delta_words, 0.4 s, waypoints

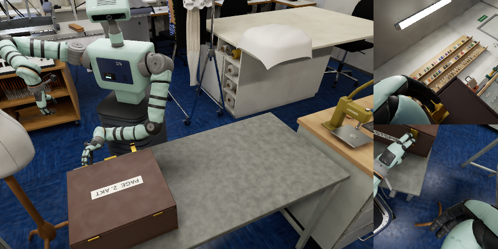R -645 611 953, 11 79 61, -14 62 -77, 34, tips 12 16 104, 18 63 105, 3 63 105. L -473 809 764, 0 55 -83, 0 83 55, 50, tips 13 -8 104, 18 -70 105, 4 -71 106. Base. Camera 935, -1 61 80, 100 2 0

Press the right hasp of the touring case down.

R right 0 open 1t500500500 L right 2 down 7 near 5 tipaway 0t500500500i500499500m500501500 B500500500
